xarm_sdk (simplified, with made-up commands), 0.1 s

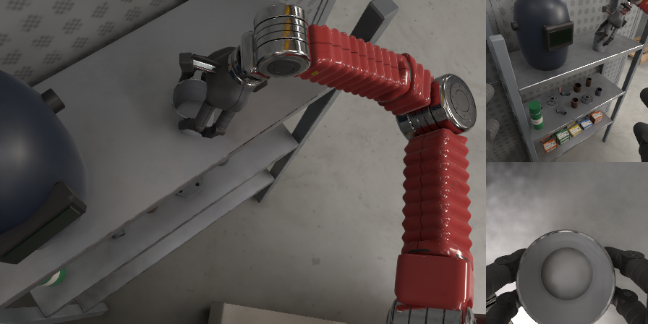R 404 -547 460, 47 9 -88, 18 -98 0, 59, tips 19 -38 146, 18 37 146, -18 37 146, -18 -39 147. L 448 112 658, 19 -91 -37, -98 -21 0, 126, tips 18 74 147, 18 -74 147, -18 -74 147, -18 74 147. Camera 345 -240 1197, -5 -29 -96, -98 -16 10
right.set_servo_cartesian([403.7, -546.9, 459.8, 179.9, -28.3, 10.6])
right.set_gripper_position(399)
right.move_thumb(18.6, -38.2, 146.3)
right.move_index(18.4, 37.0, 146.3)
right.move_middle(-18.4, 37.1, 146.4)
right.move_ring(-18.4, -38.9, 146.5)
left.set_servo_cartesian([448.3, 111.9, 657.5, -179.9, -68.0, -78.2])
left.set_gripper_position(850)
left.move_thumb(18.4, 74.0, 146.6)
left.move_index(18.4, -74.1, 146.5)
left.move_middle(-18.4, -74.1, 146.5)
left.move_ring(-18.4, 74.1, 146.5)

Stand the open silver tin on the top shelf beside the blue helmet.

right.set_servo_cartesian([403.9, -546.3, 459.6, 179.9, -28.3, 10.6])
right.set_gripper_position(298)
right.move_thumb(18.6, -32.7, 145.8)
right.move_index(18.4, 28.5, 145.3)
right.move_middle(-18.4, 28.6, 145.4)
right.move_ring(-18.4, -29.9, 145.5)
left.set_servo_cartesian([448.3, 111.9, 657.4, -179.8, -68.0, -78.3])
